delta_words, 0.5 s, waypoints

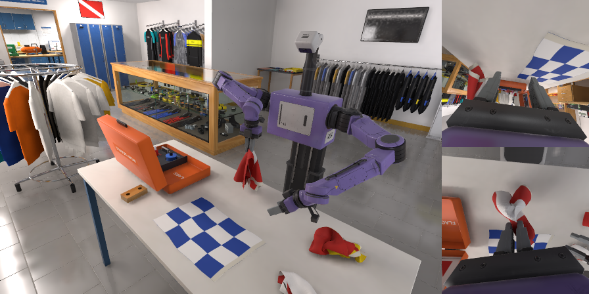R 150 504 1094, 0 100 0, 86 0 -50, 11. L 239 639 820, -50 71 50, -71 0 -70, 60. Base. Camera 776, 1 41 91, 100 -2 0

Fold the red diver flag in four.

R left 4 up 9 near 2 ccw 9 close 5 L left 2 up 5 away 17 tipaway 3 tipleft 3 close 3 B500500500
